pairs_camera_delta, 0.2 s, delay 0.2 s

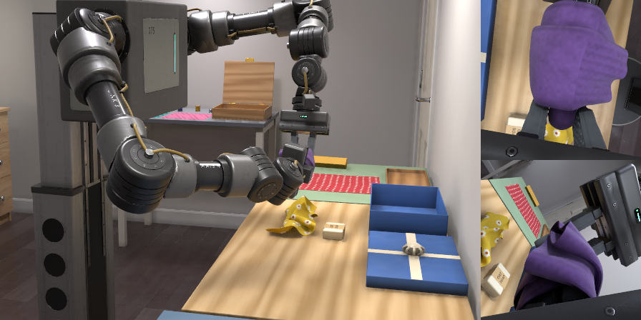R 135 3 1495, 28 -19 94, 21 -94 -25, 5. L 139 9 1519, -11 99 -10, -96 -8 27, 24. Base. Camera 523, 1 -98 -20

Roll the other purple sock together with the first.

R: position x=-2 y=+1 z=-5 rotation rx=+0.1 ry=-0.1 rz=+0.3 grip=-5 | L: position x=+1 y=+1 z=+0 rotation rx=+0.2 ry=+0.1 rz=-0.5 grip=-16 | base forward=+0 left=+0 turn_left=+0.0
